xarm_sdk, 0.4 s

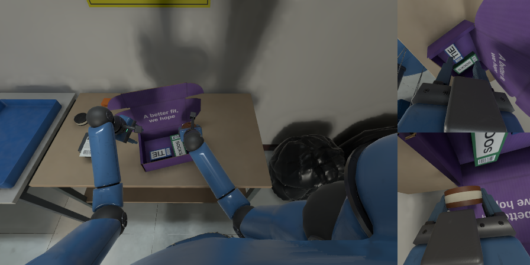R 628 -119 130, 77 -8 -64, 10 99 0, 75. L 610 119 193, 26 -29 -92, 71 -59 39, 50. Base. Camera 100 -19 848, 56 -16 -81, -27 -96 0
right.set_servo_cartesian([627.8, -119.4, 130.2, -179.8, 50.3, 174.3])
right.set_gripper_position(680)
left.set_servo_cartesian([609.6, 119.3, 193.5, 157.3, 3.1, 49.0])
left.set_gripper_position(449)
base.move(0.0, 0.0, 0.0)

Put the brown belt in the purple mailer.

right.set_servo_cartesian([638.9, -54.8, 119.8, -179.8, 49.9, 179.3])
right.set_gripper_position(638)
left.set_servo_cartesian([643.5, 164.4, 222.0, 149.5, -15.1, 25.0])
base.move(0.0, -0.2, 0.0)
